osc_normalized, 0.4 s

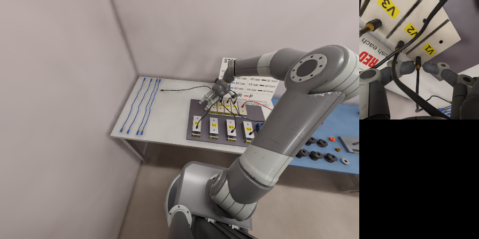R 645 54 897, 11 14 -98, -77 64 1, 14, tips 0 -20 158, 30 124 157, 0 17 160, -30 124 157. Base. Head 13 57. Camera 9 172 1546, 53 12 -84, 22 -98 0

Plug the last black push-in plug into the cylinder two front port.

[-0.066, -0.066, 0.304, -0.038, -0.022, 0.000, 0.70, 0.000, 0.000, 0.000, 0.000, 0.000, 0.000, 0.000, 0.007, 0.001, 0.000, 0.000, 0.000, 0.000, 0.000, 0.000, 0.000, 0.000]
